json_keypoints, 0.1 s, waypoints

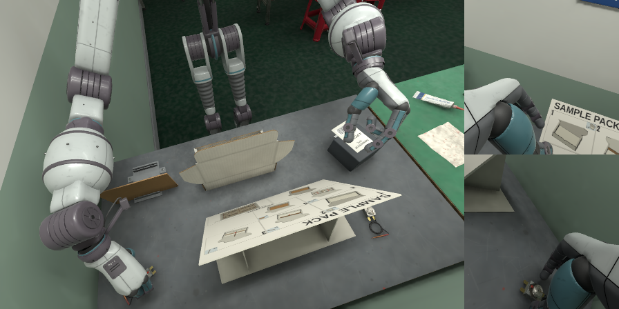R 809 -431 839, 7 -16 -98, 89 46 -1, 24, tips 21 27 153, 22 89 154, 8 54 93. L 702 203 1057, 49 -60 -63, -85 -50 -18, 13, tips 21 -34 153, 23 -82 155, 9 -54 92. Base. Camera 888 -137 1489, -50 8 -86, 28 96 -8
{"right": {"points": [800.1, -411.7, 957.1, 789.3, -441.6, 839.2, 828.8, -421.3, 838.9], "thumb": [21.4, 26.8, 152.9], "index": [22.4, 88.9, 154.5], "middle": [8.5, 54.3, 93.0]}, "left": {"points": [643.6, 275.0, 1133.5, 687.7, 194.6, 1054.3, 716.1, 211.2, 1060.4], "thumb": [21.3, -34.0, 152.9], "index": [23.4, -81.9, 154.6], "middle": [9.0, -53.8, 92.3]}, "base": [0.0, 0.0, 0.000]}

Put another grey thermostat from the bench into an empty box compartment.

{"right": {"points": [799.1, -414.2, 945.6, 789.9, -443.4, 827.4, 829.3, -422.8, 827.6], "thumb": [21.3, 26.5, 153.0], "index": [21.9, 88.7, 154.7], "middle": [8.4, 54.3, 93.8]}, "left": {"points": [643.8, 274.9, 1134.3, 688.0, 195.2, 1054.5, 716.0, 211.3, 1060.6], "thumb": [21.5, -34.6, 153.0], "index": [23.3, -81.2, 154.5], "middle": [9.0, -53.8, 92.4]}, "base": [0.1, -0.3, 0.000]}
